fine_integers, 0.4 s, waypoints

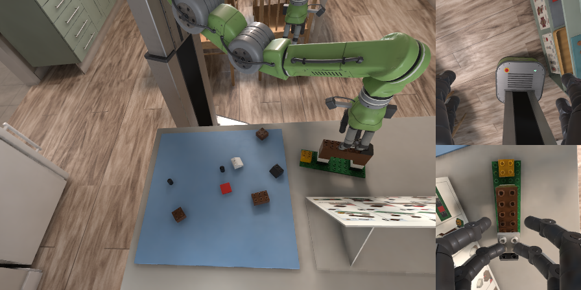R 633 -291 1003, 0 0 -100, -14 99 0, 40, tips 19 -28 146, 18 28 147, -18 14 143, -18 -13 143. L 370 118 987, 0 0 -100, 0 -100 0, 126, tips 18 74 147, 18 -74 147, -18 -74 147, -18 74 147. Base. Camera 526 -744 1565, -33 46 -83, 90 42 -13
63255,-29139,100304,-2158,31315,42,4040,1867,-2843,14639,1842,2797,14666,-1842,1385,14331,-1842,-1343,14318,36978,11791,98724,-31414,-5,24,12610,1842,7401,14657,1842,-7408,14653,-1842,-7409,14653,-1842,7408,14653,0,0,0

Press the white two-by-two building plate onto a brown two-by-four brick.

63412,-29130,98931,-2142,31295,34,4085,1868,-2826,14655,1842,2797,14669,-1842,180,13752,-1842,-150,13740,36999,11802,98715,-31411,-5,17,12610,1842,7401,14657,1842,-7408,14653,-1842,-7408,14653,-1842,7408,14653,-6,-1,-2
